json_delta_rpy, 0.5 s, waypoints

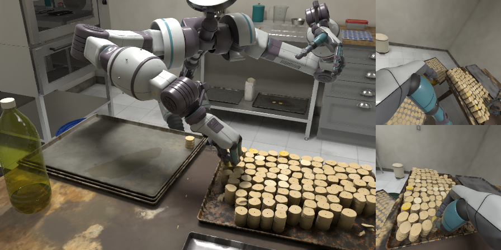R 867 -279 68, -12 30 -95, 92 39 0, 0, tips 21 45 153, 24 71 155, 9 54 92. L 661 205 254, 28 -76 -58, -84 -48 23, 119, tips 21 13 152, 30 -130 154, 6 -130 154. Camera 1627 -749 633, -82 36 -45, 40 92 0

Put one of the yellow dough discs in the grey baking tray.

{"right": {"position": {"x": 0.0, "y": -0.1, "z": 17.3}, "thumb": {"thumb_x": 0.1, "thumb_y": 2.0, "thumb_z": -0.4}, "index": {"index_x": -0.2, "index_y": -1.0, "index_z": -0.7}, "middle": {"middle_x": 0.0, "middle_y": 0.0, "middle_z": -2.8}}, "left": {"position": {"x": 0.0, "y": -0.1, "z": 0.1}}}
